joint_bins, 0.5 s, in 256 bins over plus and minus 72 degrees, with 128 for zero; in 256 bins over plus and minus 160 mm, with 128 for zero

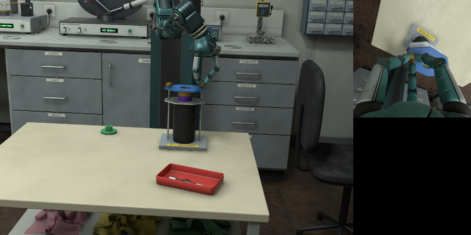R joints -41 36 80 38 -99 119, 410 379 245, 0 0 -100, 41 -91 0, 13, tips 0 -15 152, 13 7 152, -13 8 152. Torso joints 725. Base. Camera 1868 1031 602, -85 -44 -30, -46 89 3

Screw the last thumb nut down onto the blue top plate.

123 121 144 104 143 172 25 128 128 128 128 128 128 128 128 128 128 128 128 128
